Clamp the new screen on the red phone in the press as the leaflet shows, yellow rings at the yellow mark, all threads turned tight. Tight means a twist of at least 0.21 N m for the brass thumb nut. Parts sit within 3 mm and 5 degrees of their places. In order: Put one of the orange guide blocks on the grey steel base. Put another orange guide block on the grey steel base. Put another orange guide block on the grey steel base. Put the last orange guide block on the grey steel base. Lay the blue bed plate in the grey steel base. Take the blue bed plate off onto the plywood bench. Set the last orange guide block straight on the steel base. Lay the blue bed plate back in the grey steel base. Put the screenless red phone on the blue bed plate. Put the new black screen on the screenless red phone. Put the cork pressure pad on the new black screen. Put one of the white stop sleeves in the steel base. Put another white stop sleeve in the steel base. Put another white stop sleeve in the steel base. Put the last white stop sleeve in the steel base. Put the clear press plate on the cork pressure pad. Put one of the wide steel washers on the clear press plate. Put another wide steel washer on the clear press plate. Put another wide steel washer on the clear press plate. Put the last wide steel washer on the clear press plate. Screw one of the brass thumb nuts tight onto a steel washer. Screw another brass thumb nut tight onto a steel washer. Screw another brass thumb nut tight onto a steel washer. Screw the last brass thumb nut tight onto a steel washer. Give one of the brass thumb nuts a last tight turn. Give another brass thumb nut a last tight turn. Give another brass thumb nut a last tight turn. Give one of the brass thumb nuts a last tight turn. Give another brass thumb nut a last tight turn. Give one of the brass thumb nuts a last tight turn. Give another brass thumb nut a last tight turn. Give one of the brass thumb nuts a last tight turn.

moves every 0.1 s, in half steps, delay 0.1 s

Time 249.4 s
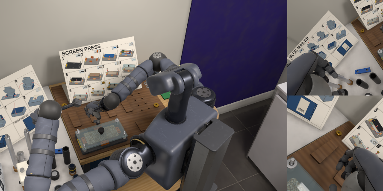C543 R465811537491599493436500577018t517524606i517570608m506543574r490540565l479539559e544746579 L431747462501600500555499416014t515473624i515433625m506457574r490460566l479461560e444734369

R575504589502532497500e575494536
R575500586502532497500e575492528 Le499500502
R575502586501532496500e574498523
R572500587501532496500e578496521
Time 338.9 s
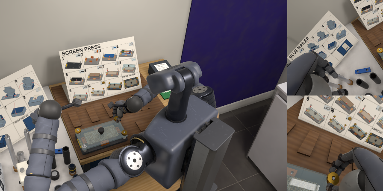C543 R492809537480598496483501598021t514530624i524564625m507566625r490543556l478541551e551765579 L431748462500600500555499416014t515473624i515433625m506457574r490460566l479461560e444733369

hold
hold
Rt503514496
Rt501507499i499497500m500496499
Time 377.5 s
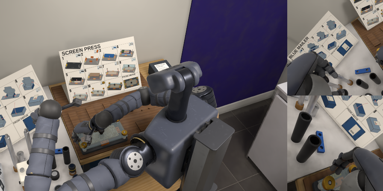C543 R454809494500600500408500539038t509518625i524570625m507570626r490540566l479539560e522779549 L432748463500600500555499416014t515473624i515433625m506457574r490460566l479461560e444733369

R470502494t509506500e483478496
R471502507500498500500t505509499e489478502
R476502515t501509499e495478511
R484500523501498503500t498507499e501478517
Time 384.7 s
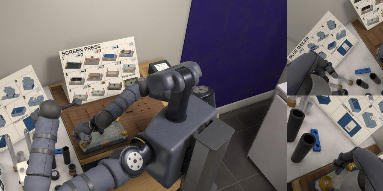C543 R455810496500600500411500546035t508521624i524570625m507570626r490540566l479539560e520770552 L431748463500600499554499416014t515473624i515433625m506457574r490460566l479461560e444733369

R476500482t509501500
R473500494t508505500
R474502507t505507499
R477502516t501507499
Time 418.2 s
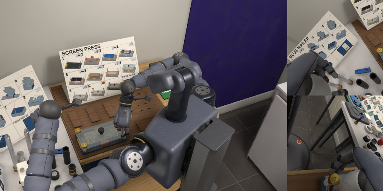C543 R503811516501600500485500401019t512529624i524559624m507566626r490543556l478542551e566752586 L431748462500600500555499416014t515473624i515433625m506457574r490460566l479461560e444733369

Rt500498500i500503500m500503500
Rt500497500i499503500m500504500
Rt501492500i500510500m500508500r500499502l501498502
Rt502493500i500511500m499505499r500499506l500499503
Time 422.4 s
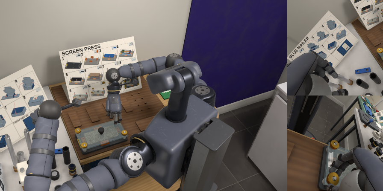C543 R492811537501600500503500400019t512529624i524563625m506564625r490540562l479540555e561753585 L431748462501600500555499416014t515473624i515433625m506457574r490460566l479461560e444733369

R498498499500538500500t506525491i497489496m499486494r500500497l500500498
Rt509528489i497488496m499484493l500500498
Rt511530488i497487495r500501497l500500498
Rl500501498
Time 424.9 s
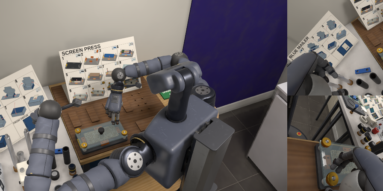C543 R492811537501600500486500401038t515520625i524573626m507573625r490540563l479539556e565752586 L431748462501600500555499416014t515473624i515433625m506457574r490460566l479461560e444733369

R500492500r500500502
R500478500r500500502
R492464490499496502500l500500502
R478460471500494500500
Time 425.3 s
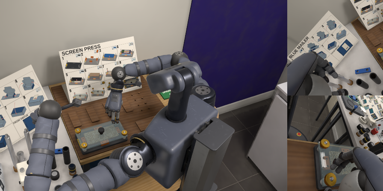C543 R491806537500600500487500401038t515520625i524573626m507573625r490540566l478539558e565751586 L431748462500600500555499416014t515473624i515433625m506457574r490460566l479461560e444733369

R461466450500490500500
R446478433500488500500e420490475
R439488423500486500500e411492467
R436496419500486500500e408498458
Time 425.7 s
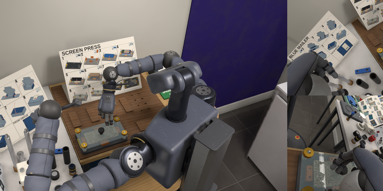C543 R481801524500600500495500400038t515520625i524573626m507573625r490540566l478539560e549748581 L431748462500600500555499416014t515473624i515433625m506457574r490460566l479461560e444733369

R436500419500486500500e406500449
R436500419500486500500
R436502419499486502500
R438510420499488502500
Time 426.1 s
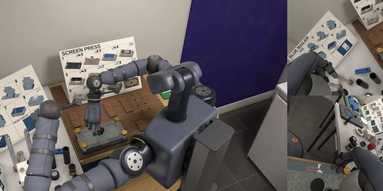C543 R467801506501600500506500400038t515520625i524573626m507573625r490540566l478539560e529749569 L431748462500600500555499416014t515473624i515433625m506457574r490460566l479461560e444733369

R446524430502488501500e435512432
R460536449501490503500e450512445
R475540469499492502500
R488534485499494502500
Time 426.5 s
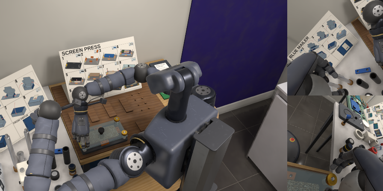C543 R457808494501600500514500401038t515520625i524573626m507573625r490540566l478539560e518753557 L431748462501600500555499416014t515473624i515433625m506457574r490460566l479461560e444733369

R496522495
hold
R502502501500500500500
hold
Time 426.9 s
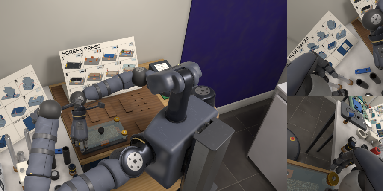C543 R457811493500600500515500401038t515520625i524573626m507573625r490540566l478539560e517755555 L431748462500600500555499416014t515473624i515433625m506457574r490460566l479461560e444733369

hold
Rt500506500i500493500m499495500
hold
Rt500506500i500493500m500494500
Rt500505500i500493500m500495500
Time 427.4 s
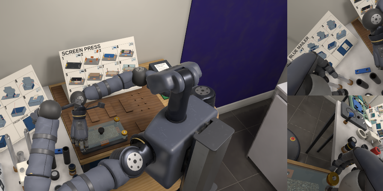C543 R457811494500600500515500401027t515526625i524567626m506568626r490540566l478539560e517755555 L431748462501600500555499416014t515473624i515433625m506457574r490460566l479461560e444733369

Rt500505500i500493500m500495500
Rt500500499i500497500m500494500
Rt500505499i499495498m500497499
R500500500t502518494i498489496m500492496r500500498l501500498
Rt503529490i497484494m499488494r500500497
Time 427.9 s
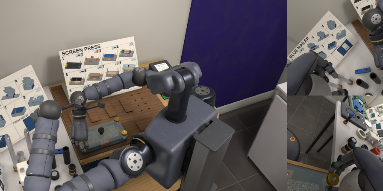C543 R457811493500600500515500401021t515527624i524563626m506564625r490540566l478539559e517755555 L431748462501600500555499416014t515473624i515433625m506457574r490460566l479461560e444733369

Rt503525491i498486495m499490495l501500497
R500498500500510500500t503524492r500500497
R498496499499532502500t504527491i498485495m500488495r500500497l501500498
R500496500499550502500t504530488i497483494m500487494l501500498
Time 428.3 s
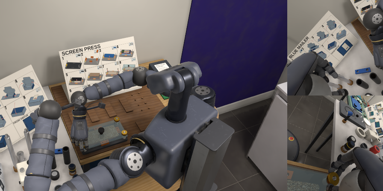C543 R457811493500600500505500400019t514528624i525562625m506564625r490540562l479539556e519755558 L431748462501600500555499416014t515473624i515433625m506457574r490460566l479461560e444733369

R498496499499556502500t506533486i496483493m500485493r500500497l500500498e529482536
R497496501500546500500i496484494m499484493l500500498
R496496499499526502500r500501497l500500498
Rt510532487m499482492l500501498
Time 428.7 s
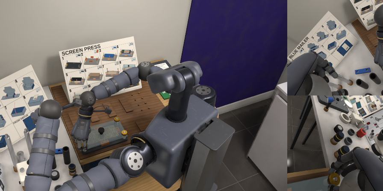C543 R458811493500600500475500403018t511530624i524561625m506565625r490540559l479539554e524752563 L432747462500600500555499416014t515473624i515433625m506457574r490460566l479461560e445733369

hold
Rm499483492r499501498l500501499
R497498501500514500500
R496498499502542501500e511458517
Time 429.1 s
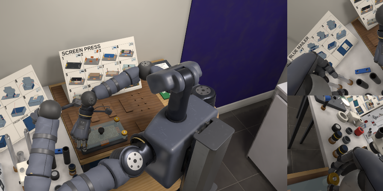C543 R457811493500600499470499404018t511529624i524561625m505564625r490541557l479541552e524752564 L431748462501600500555499416014t515473624i515433625m506457574r490460566l479461560e445733369

R496498499502564501500t511533486m500484493r500502499l500501499
R497496501500556500500
R497496501500528500500
Re498482499
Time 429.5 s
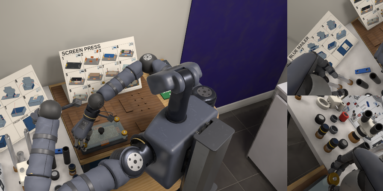C543 R457811493500600500440500420018t509530624i525560625m506564625r490543556l478542551e526742566 L431748462500600500555499416014t515473624i515433625m506457574r490460566l479461560e444733369

Rt515533486
hold
Rt508518495i498491497m499492497
R497498501500502500500t499500500i500500501m500499500
Rt500499500i500502500m500501500
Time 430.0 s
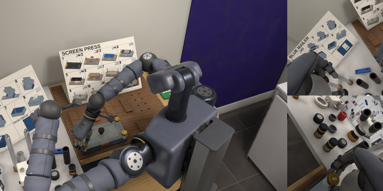C543 R457811493500600500440500420018t509529624i525560625m506565625r490543556l478542551e526741566 L431748462500600500555499416014t515473624i515433625m506457574r490460566l479461560e445733369

Rt500498500i500503500m500503500
R499498502t501497499i500504499m500504499
Rt503494500i500508500m500507500r500499502l500499501
Rt505495500i499508499m500503500r500497503l500499503
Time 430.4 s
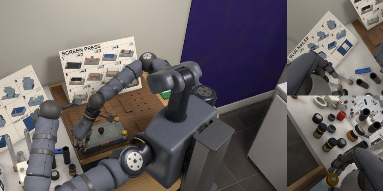C543 R457811493500600500440500420026t509526624i525565626m506568625r490543556l478542551e526741566 L431748462501600500555499416014t515473624i515433625m506457574r490460566l479461560e444733369

Rt505498501i499505500r500498506l500499503
R500500500500488500500i499501500r500499504l501498506
R502500501500464500500r500500503l500500503
R502502501500448500500t501501500r500500502l500500503
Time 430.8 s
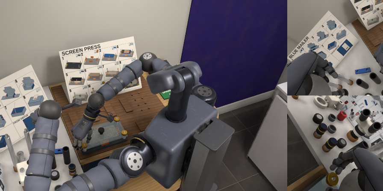C543 R457810493500600500445500416033t514522624i524571625m506570625r490540561l478539556e525744566 L431748462500600500555499416014t515473624i515433625m506457574r490460566l479461560e444733369

R500502500500442500500r500500502l500500502
R501500498500456500500r500500502l501500502
R501500498499478502500r500500502
Rr500500502l501500501
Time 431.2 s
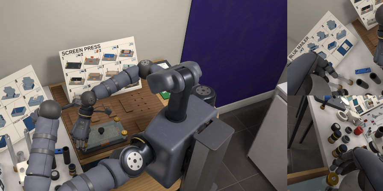C543 R457811493500600500477500403032t514523624i524570626m506570625r490540564l478540558e523751563 L431748462501600500555499416014t515473624i515433625m506457574r490460566l479461560e444733369

Rr500500502
Rl500499501
Rt501505500i500494500m500495500
hold
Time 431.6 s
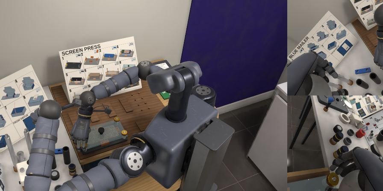C543 R457811493499600500478499402032t514523624i524570626m506570625r490540566l479539560e523751563 L431748462500600500555499416014t515473624i515433625m506457574r490460566l479461560e444733369

R500498500i500494500m500495500
Rt500499500i500494500m500495500
Ri500494500m500499500
Rt500506499i499497499m500498499
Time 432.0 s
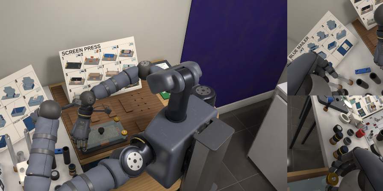C543 R457811493499600500478500402024t515526624i524563626m506565626r490540566l478539560e523751563 L431748462501600500555499416014t515473624i515433625m506457574r490460566l479461560e444733369

Rt502520495i498492497m500492497r500500498l500501498
Rt503531489i497487494m499487494r500500497l501500497
R501500503501518498500t502524492i498488495m499489495l501501497e504484508
R500500500501548498500i498486495m499488495r500500497l501501497e511454517
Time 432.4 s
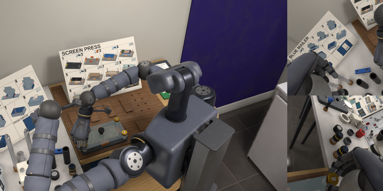C543 R457811493500600500473500404019t515529624i523563625m506564625r490540563l479539557e524750563 L431748462501600500555499416014t515473624i515433625m506457574r490460566l479461560e444733369

R500500500501566498500t502523492r500500497e511426517
R499498502500568500500t505527491i498486496m500487495l500500498
R498500503500562500500t508530489i497485495m500485494r500500497l500500498e501444498
R498500503500560500500t511532487i497485494m499482492l500500498e503488502
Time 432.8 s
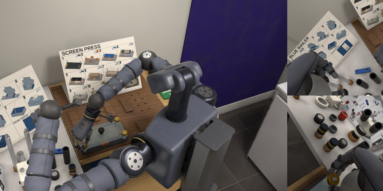C543 R457811493501600500433501426017t507530623i525559625m506565625r490540560l479540555e525736565 L432748462500600500555499416014t515473624i515433625m506457574r490460566l479461560e444733369

R498498503502548501500t514532487r500501497l500501498e504514505
Rt517532487l500501498
R497500505502508501500t518532487m500481491r500501498l500501498
hold
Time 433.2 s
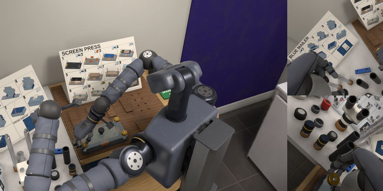C543 R457811493501600500419501441016t506531623i526559625m505564625r490541557l478541552e526738566 L431748462500600500555499416014t515473624i515433625m506457574r490460566l479461560e445733369

Rt519531487i495486494r499501499
R498498503500502500500t510516495i497493497m500490496r500501500
R498498503t499500500i500499500m499500500r500500501l500500501
Rt499499500i500501500m499501500
Rt500498500i500502500m499502500
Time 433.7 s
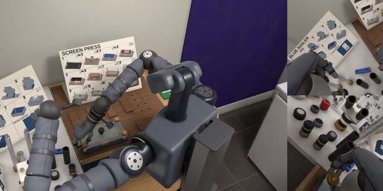C543 R457811493501600500419500442019t505529623i526560625m505566626r490542557l478542552e526738566 L431748462501600500555499416014t515473624i515433625m506457574r490460566l479461560e445733369

Rt501497500i500504500m499503500
Rt504492500i500509500m500508500r500499502l500499501
Rt506492501i499512500m501507500r500498503l501498503
Rt507494501i498509500m501504500r500499506l500499502
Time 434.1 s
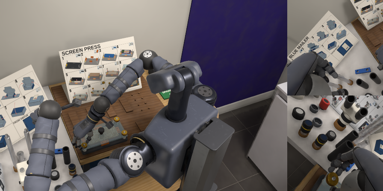C543 R457811493501600500418501442030t507524623i526567625m505571626r490541559l478541553e526738566 L431748462501600500555499416014t515473624i515433625m506457574r490460566l479461560e445733369

Rt506498501i498504500m501501500l501498503
Rl501498503
Rt502500500m501500500r500500502
R500498500t501500500r500500502l500500502
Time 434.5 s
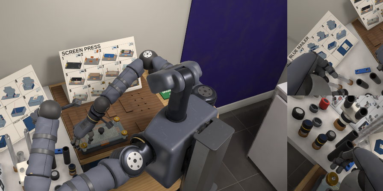C543 R457811493501600500418501442038t514520624i524574625m506573625r490540564l479538557e526738566 L431748462501600500555499416014t515473624i515433625m506457574r490460566l479461560e445733369

R500492500t501500500
R499480502
R493478517500492500500l500501501
R481484540500478500500
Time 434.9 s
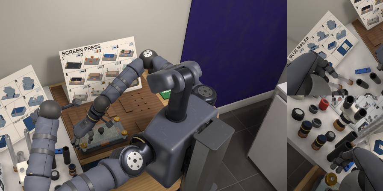C543 R457808494501600500419501442038t515520624i524574625m506573625r490540566l479538558e526736567 L431748462501600500555499416014t515473624i515433625m506457574r490460566l479461560e445733369

R469492561500466500500l500500501e517538518
R464496575500460500500e519568515
R467502574498460499500e507564504 Le499500502
R472512560500466500500
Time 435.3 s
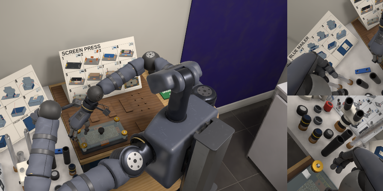C543 R450806507501600500435501424038t515520624i524574625m506573625r490540566l478539559e529746569 L431747462500600500555499416014t515473624i515433625m506457574r490460566l479461560e445732369

R481520540500472500500
R488518521502480501500
R497518508502490501500
hold
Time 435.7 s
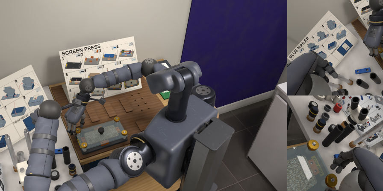C543 R446810515501600500450501413038t515520624i524574625m506573625r490540566l478539559e528752567 L431748462501600500555499416014t515473624i515433625m506457574r490460566l479461560e444733369

hold
R500500500500500500500
R500500500
hold
Rt500505500i500496500m500495500
hold
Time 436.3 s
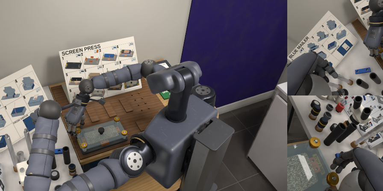C543 R446811515501600500451501413038t515520624i524574625m506573625r490540566l478539559e528752567 L431748462501600500555499416014t515473624i515433625m506457574r490460566l479461560e445733369

Ri500496500m500495500
Rt500504500i500496500m500494500
Rt500504500i500496500m500495500
Ri500496500m500494500
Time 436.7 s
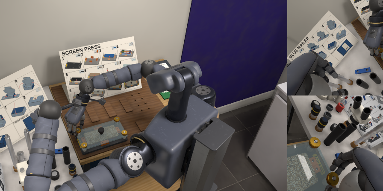C543 R446811515501600500451501413026t515526624i524568625m506566626r490540566l478539559e528752567 L431748462501600500555499416014t515473624i515433625m506457574r490460566l479461560e445733369

Rt500504500i500496500m500499499
Rt500499500i500496500m500500499
Ri500496500
Rt500507498i499498499m500495498
Rt502519494i498492497m499489496r500501498l501501498
Rt502526492i498489496m499487495r500500497
R500498500500512500500t502524492l501501497
